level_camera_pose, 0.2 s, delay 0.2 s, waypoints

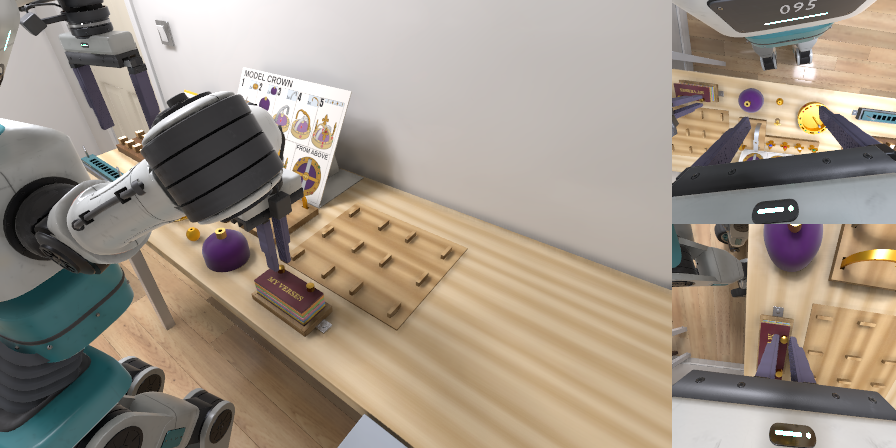R -139 500 555, 0 100 0, 66 0 75, 19. L -413 282 715, 0 100 0, -91 0 42, 128. Base. Camera 580, -3 60 80, 100 6 0
R465625389500600500566500575019 L397571429500600500409500542128 B500500500

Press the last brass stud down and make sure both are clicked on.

R465626389500600500566500575024
